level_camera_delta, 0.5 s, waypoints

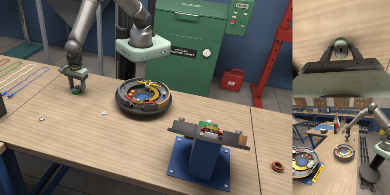R -305 690 1062, 0 100 0, -91 0 41, 60. Base. Camera 1507, 4 56 83, 100 -7 0

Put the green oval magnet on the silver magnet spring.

R500496500500501500471 B500500500
